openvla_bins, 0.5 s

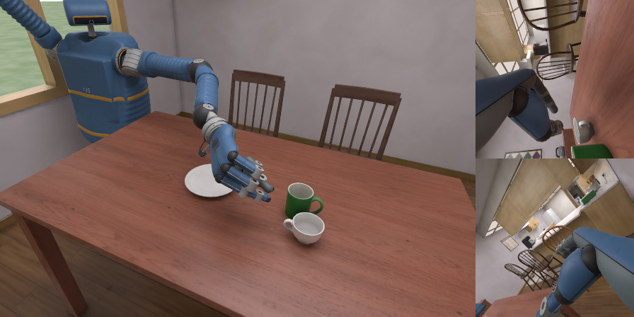R -1060 -274 1020, 86 46 -22, -41 38 -83, 154, tips 26 -17 196, 37 167 199, 7 168 200, -22 168 194. L 74 90 740, 83 56 -2, 25 -34 91, 10, tips 27 -49 197, 29 -99 199, 11 -70 119, -18 -65 106. Camera 1360, 3 -84 -54

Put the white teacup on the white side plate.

128 128 128 128 128 128 255 128 128 128 128 128 128 128 128 128 128 128 128 131 129 127 131 134 125 25 128 128 128 128 128 128 128 128 128 128 128 128
